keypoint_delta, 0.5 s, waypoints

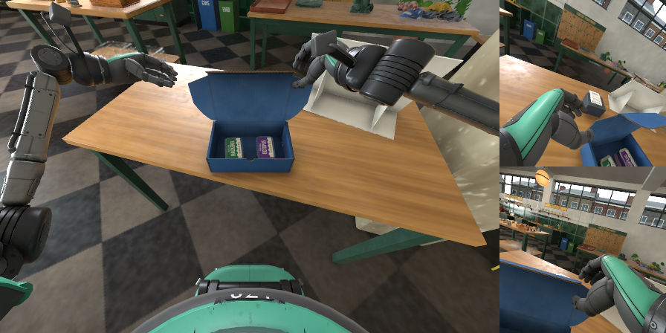R 118 198 420, -38 76 53, 12 -52 84, 35, tips 15 22 124, 21 72 125, 4 72 126, -12 73 122, -28 75 110. L -225 237 474, 88 47 1, 0 0 -100, 35, tips 15 -22 124, 21 -72 125, 4 -72 126, -13 -72 122, -28 -75 109. Base. Head 0 46. Camera 1264, 0 81 58, 100 0 0

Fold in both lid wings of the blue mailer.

R626548581408444399405484423t500500500i500501500r500500500l500500500 L500501501500500495500500504t500500500i500500500m500499500l500500500 B500500500
